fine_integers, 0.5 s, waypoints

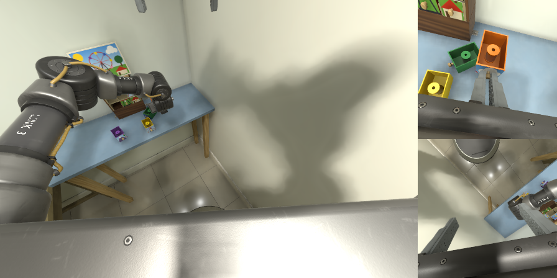R 441 30 570, 0 0 -100, 0 100 0, 110. L 708 235 91, 62 35 -71, 49 -87 0, 8. Base. Camera 121 -4 637, 55 -3 -84, -6 -100 0
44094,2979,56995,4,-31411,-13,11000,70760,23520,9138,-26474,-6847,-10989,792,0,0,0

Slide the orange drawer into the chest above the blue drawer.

44100,3046,56993,4,-31416,-2,11000,69259,33646,19395,-26421,-6957,-10961,527,10,0,2
